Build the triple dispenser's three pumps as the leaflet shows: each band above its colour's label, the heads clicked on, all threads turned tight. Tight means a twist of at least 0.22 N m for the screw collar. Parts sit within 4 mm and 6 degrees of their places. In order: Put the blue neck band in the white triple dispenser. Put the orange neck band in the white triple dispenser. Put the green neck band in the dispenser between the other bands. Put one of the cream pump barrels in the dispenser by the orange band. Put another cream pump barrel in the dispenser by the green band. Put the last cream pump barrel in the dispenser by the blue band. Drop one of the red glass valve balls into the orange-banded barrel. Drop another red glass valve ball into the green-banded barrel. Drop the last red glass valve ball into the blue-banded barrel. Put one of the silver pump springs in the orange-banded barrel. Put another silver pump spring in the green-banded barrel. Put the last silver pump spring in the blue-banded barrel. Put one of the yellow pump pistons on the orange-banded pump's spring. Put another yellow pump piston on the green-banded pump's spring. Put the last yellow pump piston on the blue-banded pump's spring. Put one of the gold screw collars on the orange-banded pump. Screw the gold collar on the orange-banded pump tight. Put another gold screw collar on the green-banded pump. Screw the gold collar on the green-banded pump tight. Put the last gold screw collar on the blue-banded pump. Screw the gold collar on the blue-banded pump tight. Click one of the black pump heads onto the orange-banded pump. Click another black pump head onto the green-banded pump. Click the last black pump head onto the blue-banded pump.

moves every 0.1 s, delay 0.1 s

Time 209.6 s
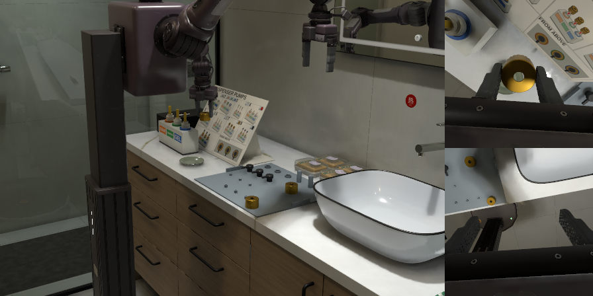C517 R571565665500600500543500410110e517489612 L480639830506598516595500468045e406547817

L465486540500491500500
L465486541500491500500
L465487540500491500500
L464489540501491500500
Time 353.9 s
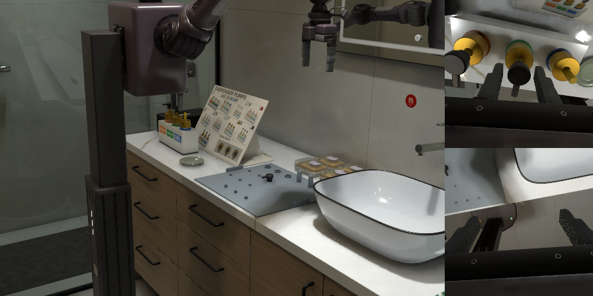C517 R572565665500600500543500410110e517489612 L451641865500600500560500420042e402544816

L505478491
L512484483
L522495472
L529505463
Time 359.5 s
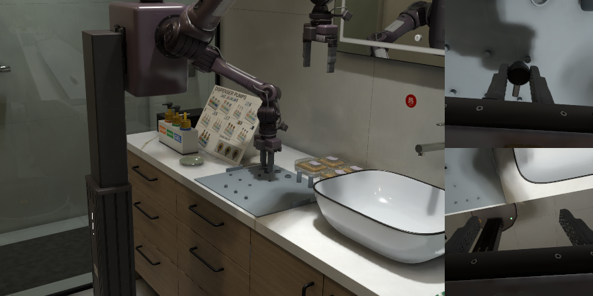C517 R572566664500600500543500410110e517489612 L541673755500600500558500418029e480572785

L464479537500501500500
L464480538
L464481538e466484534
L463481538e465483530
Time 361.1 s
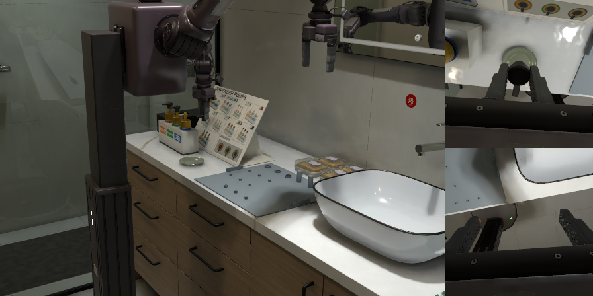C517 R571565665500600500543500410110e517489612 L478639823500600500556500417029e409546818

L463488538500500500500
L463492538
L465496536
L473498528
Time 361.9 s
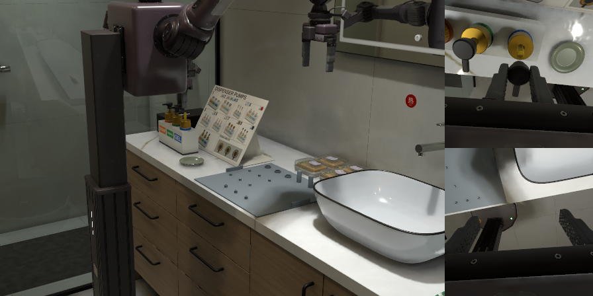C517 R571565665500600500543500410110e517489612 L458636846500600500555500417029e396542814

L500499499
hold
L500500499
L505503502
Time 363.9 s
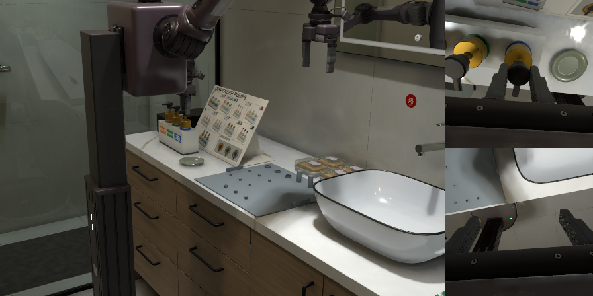C517 R572566664500600500543500410110e518489612 L461643847500600501555500417029e401544816

L498496499
L499496499
hold
hold
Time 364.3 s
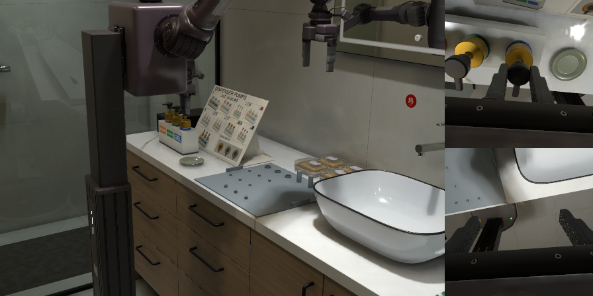C517 R571565665500600500543500410110e517489612 L461642848500600500555500416029e400544816

hold
hold
L500499499
L501499498
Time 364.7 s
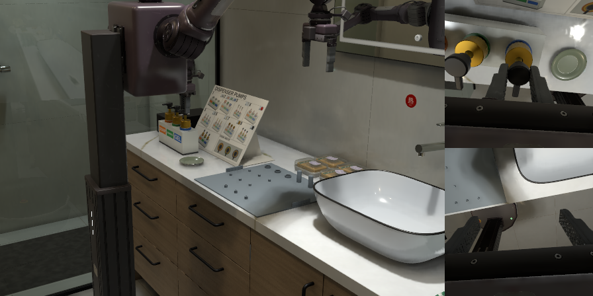C517 R572565665500600500543500410110e517489612 L461642848500600500555500416029e400544816

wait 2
L499499498
hold
L499497499
L500492499
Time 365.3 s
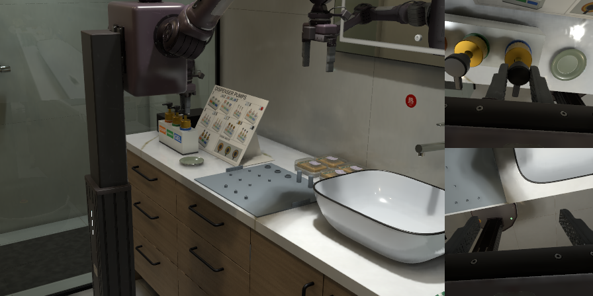C517 R571565665500600500543500410110e517489612 L461642847500600500555500416029e400544816

L500491498
L499495498
hold
hold
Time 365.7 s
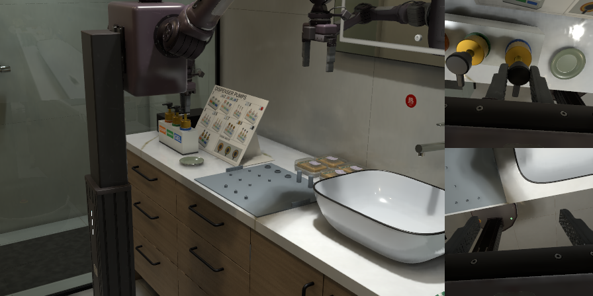C517 R571565665500600500543500410110e517489612 L461640848500600500555500416029e400544815

L500500498
L500505498
L499508498
L500508499
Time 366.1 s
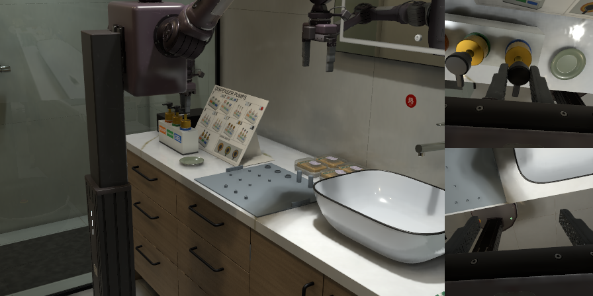C517 R571565665500600500543500410110e517489612 L461642847500600500555500417029e400544816

L500504499
L499501498500500500514
hold
hold
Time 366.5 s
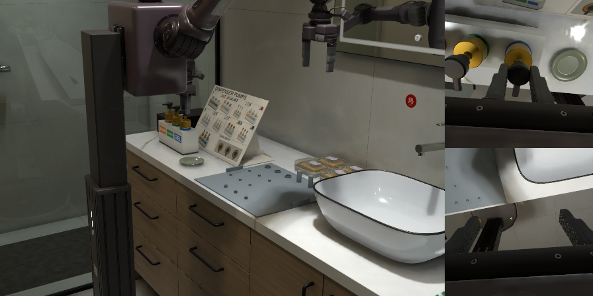C517 R571565665500600500543500410110e517489612 L461643848500600500555500417029e401544816

hold
hold
hold
L499496499
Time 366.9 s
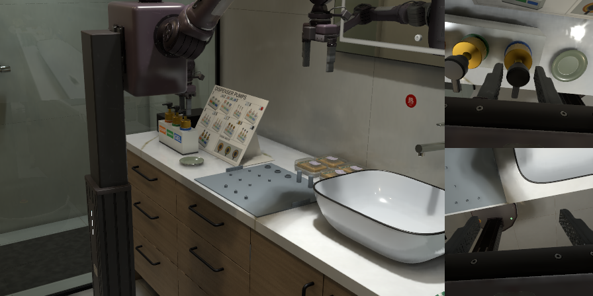C517 R572565665500600500543500410110e517489612 L461643847500600500555500417043e401544816

L499486498
L500478498
L499483499
hold
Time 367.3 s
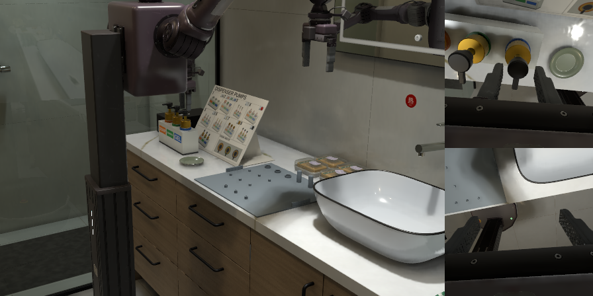C517 R571565665500600500543500410110e517489612 L461637847500600500555500417043e399543815

hold
hold
hold
hold
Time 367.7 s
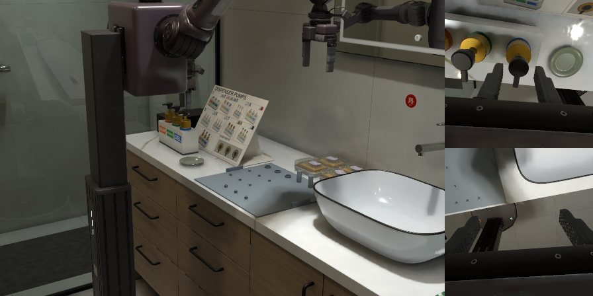C517 R572565665500600500543500410110e517489612 L461637848500600500555500417043e399543815

Le502503500
hold
Le503502500
Le503501500
L500499498e503501500
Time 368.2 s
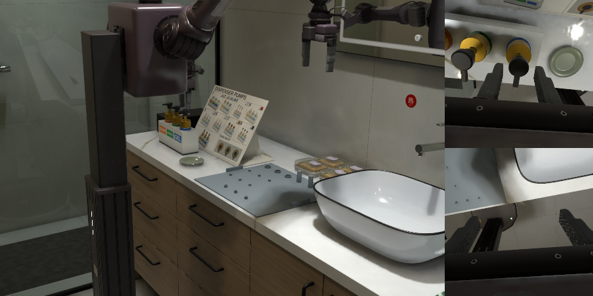C517 R571565665500600500543500410110e517489612 L461637848500600500555500417043e399544815

Le503502500
Le503502500
Le503502500
Le503502500
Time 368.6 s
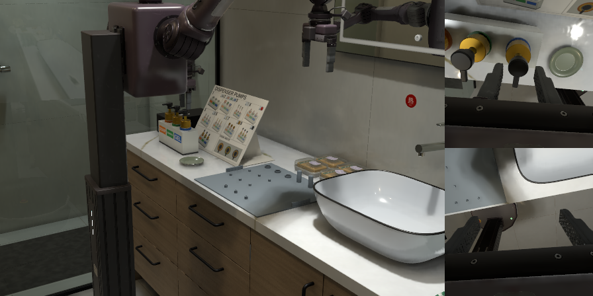C517 R571565665500600500543500410110e517489612 L461637847500600500555500417043e399544815

Le503502500
Le503502500
Le503502500
Re502499503 Le498531496
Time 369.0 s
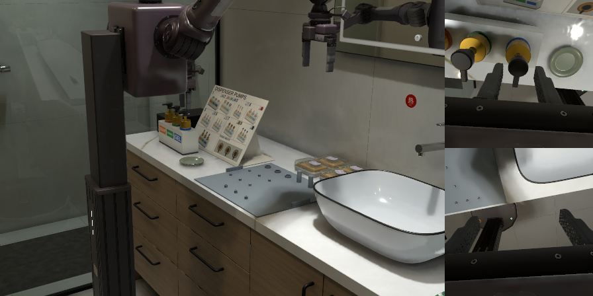C517 R571565665500600500543500410110e517489612 L461637847500600500555500417043e399544815

Le498537495
L494492497500499500540
L488476495500497500540
L486461493500497500540
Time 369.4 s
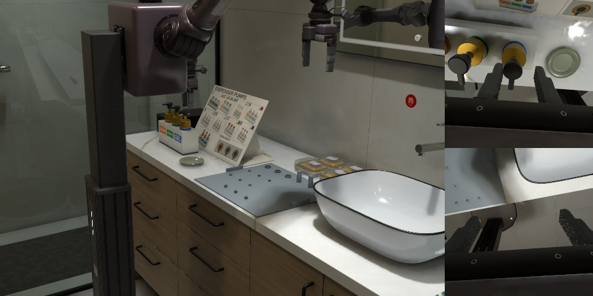C517 R572565665500600500543500410110e517489612 L463636846500600500553500415043e398547815

L489455491500498500540
L495461489500500500540e500445496
L498481492500501500540e500476497
L499496497500500500535e501498500
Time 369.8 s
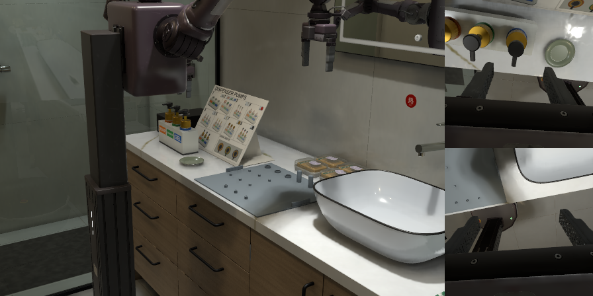C517 R571565665500600500543500410110e517489612 L460622844500600500555500417075e397529813

hold
hold
hold
hold
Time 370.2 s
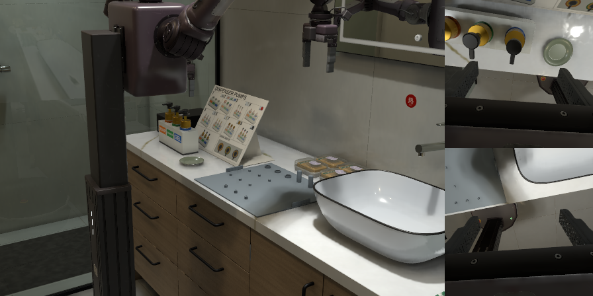C517 R572565665500600500543500410110e517489612 L460621844500600500555500417110e397528813

L498498497
hold
hold
hold
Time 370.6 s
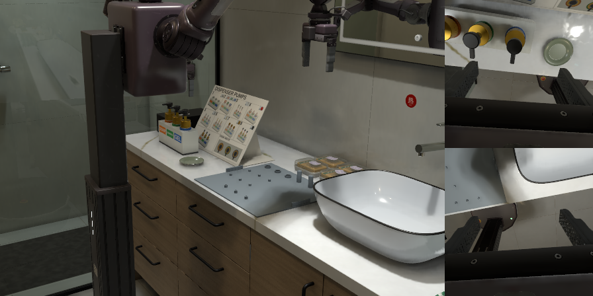C517 R571565665500600500543500410110e517489612 L460621844500600500555500417110e397528813

hold
L497499498
L497498497
hold
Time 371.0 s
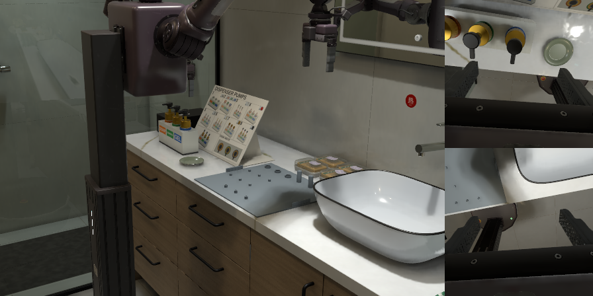C517 R572565665500600500543500410110e517489612 L460621844500600500555500417110e397528813

hold
hold
hold
hold
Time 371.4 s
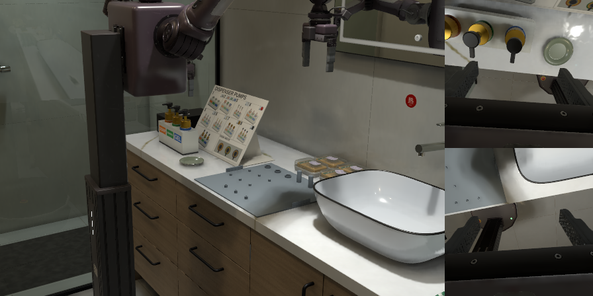C517 R571565665500600500543500410110e517489612 L460621844500600500555500417110e397527813

hold
L498499498
hold
hold
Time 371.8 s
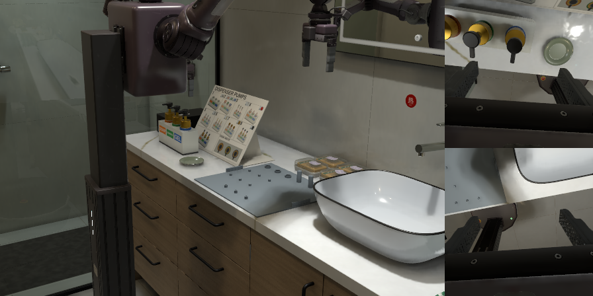C517 R571565665500600500543500410110e517489612 L460621844500600500555500417110e397527813

done
